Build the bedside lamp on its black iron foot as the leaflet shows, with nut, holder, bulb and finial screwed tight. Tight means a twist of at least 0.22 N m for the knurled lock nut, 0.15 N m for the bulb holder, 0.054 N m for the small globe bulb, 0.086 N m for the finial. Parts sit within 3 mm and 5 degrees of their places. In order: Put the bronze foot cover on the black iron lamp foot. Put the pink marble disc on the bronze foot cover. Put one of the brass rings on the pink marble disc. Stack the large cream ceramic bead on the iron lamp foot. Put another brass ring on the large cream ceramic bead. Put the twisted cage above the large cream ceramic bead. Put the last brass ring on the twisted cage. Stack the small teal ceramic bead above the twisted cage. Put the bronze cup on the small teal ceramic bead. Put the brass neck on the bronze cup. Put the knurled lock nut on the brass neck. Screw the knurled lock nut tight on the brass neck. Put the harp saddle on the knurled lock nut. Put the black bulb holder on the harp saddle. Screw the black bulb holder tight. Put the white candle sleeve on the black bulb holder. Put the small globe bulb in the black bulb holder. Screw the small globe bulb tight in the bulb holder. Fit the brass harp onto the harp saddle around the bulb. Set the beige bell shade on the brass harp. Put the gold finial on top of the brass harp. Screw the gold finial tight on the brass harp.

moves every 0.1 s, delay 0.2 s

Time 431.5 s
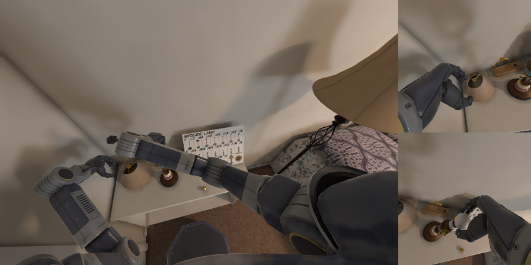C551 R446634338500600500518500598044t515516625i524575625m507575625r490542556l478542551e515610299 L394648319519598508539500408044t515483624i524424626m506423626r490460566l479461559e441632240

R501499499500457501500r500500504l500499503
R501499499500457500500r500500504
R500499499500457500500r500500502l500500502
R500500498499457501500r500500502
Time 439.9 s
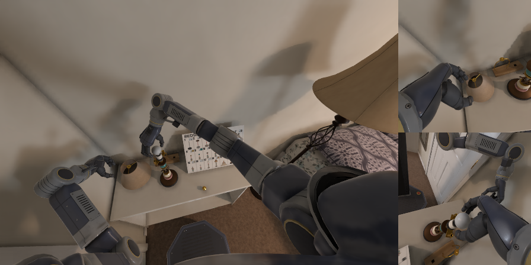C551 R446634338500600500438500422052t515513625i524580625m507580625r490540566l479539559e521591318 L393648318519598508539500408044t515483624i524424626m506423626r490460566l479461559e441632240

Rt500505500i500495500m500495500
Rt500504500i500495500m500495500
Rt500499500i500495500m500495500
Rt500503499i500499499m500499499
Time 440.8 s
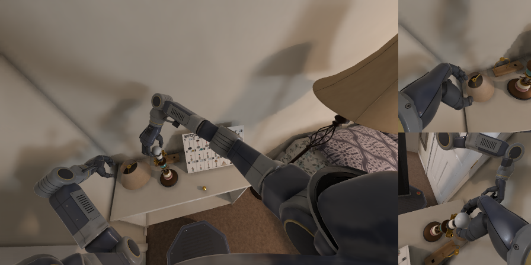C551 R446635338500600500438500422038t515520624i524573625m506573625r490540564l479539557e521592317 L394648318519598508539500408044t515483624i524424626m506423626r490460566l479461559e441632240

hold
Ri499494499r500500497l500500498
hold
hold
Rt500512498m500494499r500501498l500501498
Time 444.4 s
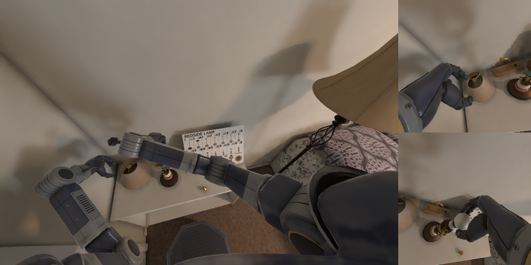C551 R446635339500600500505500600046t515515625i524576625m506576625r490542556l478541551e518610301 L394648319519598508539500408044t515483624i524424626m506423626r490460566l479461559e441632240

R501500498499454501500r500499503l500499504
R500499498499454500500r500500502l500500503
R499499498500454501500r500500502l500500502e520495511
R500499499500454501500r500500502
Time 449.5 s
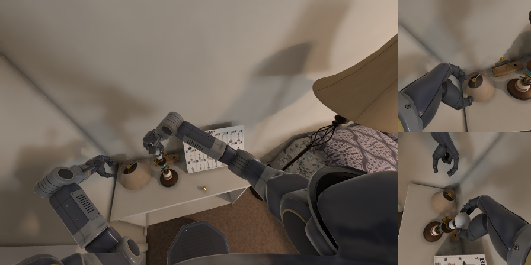C551 R446635338500600500407500536038t514519625i524572626m506572625r490543556l478541551e539612307 L393648319519598508539500408044t515483624i524424626m506423626r490460566l479461559e441632240

hold
hold
Rt503513498m500494499
R501498499
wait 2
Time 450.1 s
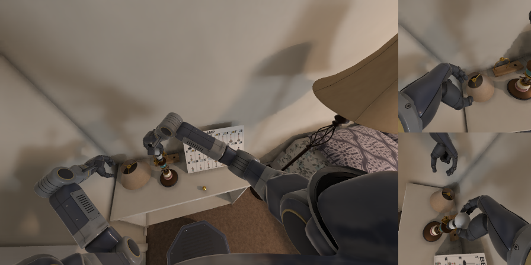C551 R446635338500600500407500537038t515519625i524572626m507572625r490543556l478541551e539612307 L393648319519598508539500408044t515483624i524424626m506423626r490460566l479461559e441632240

R501498499500510500500
R501498499500518500500
R501498499500513500500
hold
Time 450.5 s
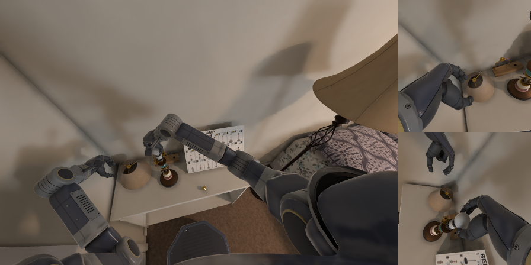C551 R446635338500600500411500546038t515519625i524572626m507572626r490543556l478541551e539612306 L393648318519598508539500408044t515483624i524424626m506423626r490460566l479461559e441632240

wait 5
R501498499
hold
hold
R501498499500510500500
R501498499500518500500
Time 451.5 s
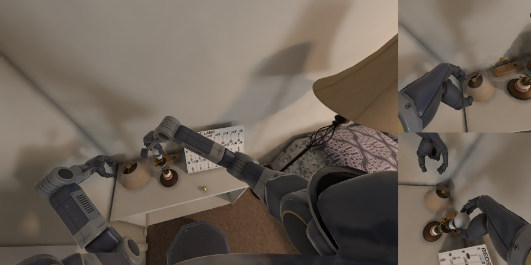C551 R446635338500600500415500552038t515519625i524572626m507572626r490543556l478541551e538613305 L393648318519598508539500408044t515483624i524424626m506423626r490460566l479461559e441632240

R501498499500514500500
hold
hold
R501498499500510500500t505514497
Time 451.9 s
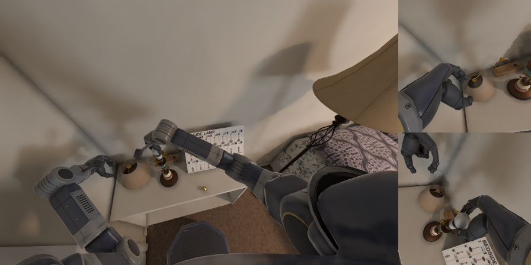C551 R446635338500600500425500566038t514519625i524572626m507572626r490543556l478541551e536614304 L394648318519598508539500408044t515483624i524424626m506423626r490460566l479461559e441632240

R501498499500518500500
R501498499501513500500
Rt508514498
R500497498500501500500
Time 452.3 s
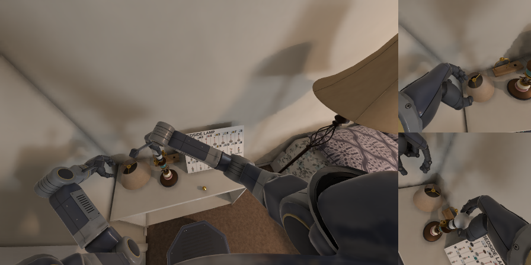C551 R446635338500600500435500576038t512519624i525572626m507572626r490543556l478541551e534614303 L393648318519598508539500408044t515483624i524424626m506423626r490460566l479461559e441632240

hold
R500498498500502500500
R500498498500510500500
R500498498500517500500
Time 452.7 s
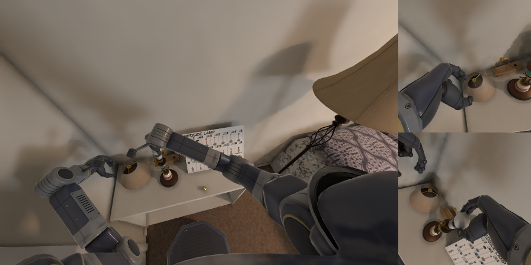C551 R446635338500600500438500578038t512519624i525572626m507571626r490543556l478541551e533614303 L393648318519598508539500408044t515483624i524424626m506423626r490460566l479461559e441632240

R500498498500513500500
R500498499t508514498i498492498m499497499
R500498500
R501498500500501500500
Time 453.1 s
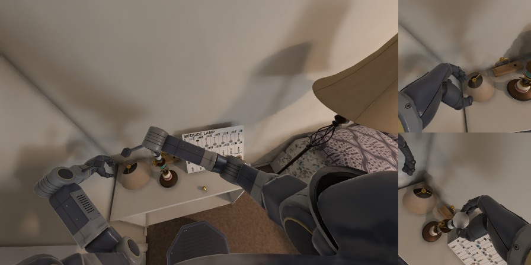C551 R446635338500600500451500587037t514519625i525572626m507570625r490543556l478541551e530614302 L393648318519598508539500408044t515483624i524424626m506423626r490460566l479461559e441632240

R501498500
Rt503514497m501500500
R501498500500502500500
R501498500500510500500e494495503
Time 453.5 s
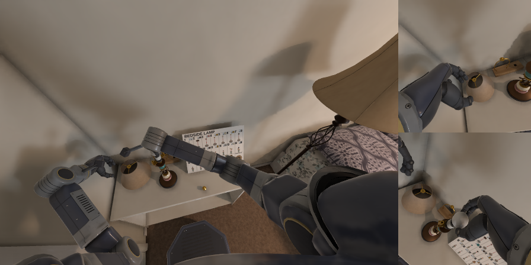C551 R446635338500600500452500588037t517518625i524572626m506568625r490543556l478541551e530614302 L393648319519598508539500408044t515483624i524424626m506423626r490460566l479461559e441632240

R501498500501517500500
R500498500501513500500
Rt504514498i499493499m499497499
hold
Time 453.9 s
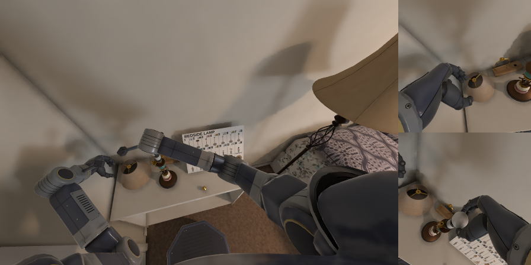C551 R446635338500600500465500593037t515519624i524572625m507569625r490543556l478541551e528613303 L393648319519598508539500408044t515483624i524424626m506423626r490460566l479461559e441632240

hold
R502498501500510500500
R502498501500518500500
R501499500500513500500
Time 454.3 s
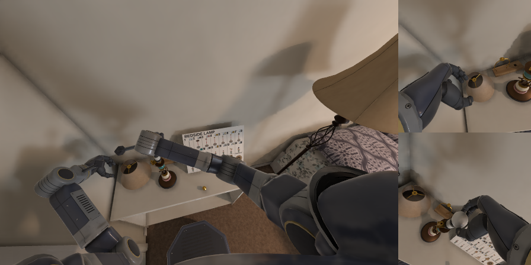C551 R445635338500600500468500595036t516519625i524572626m506567624r490543556l478541551e527613303 L394648319519598508539500408044t515483624i524424626m506423626r490460566l479461559e441632241

hold
hold
hold
R501499501500510500500
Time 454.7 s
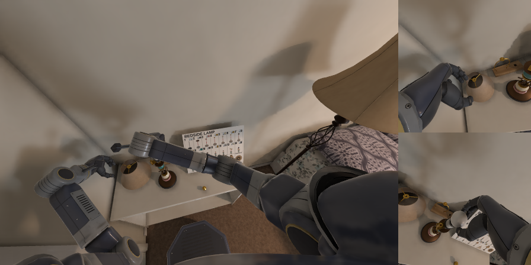C551 R445635338500600500485500599034t515520625i524572626m506566624r490543556l478541551e523612302 L394648319519598508539500408044t515483624i524424626m506423626r490460566l479461559e441632241

R501499500500518500500
R501499500500513500500t503512498
R501499500i499493498
hold
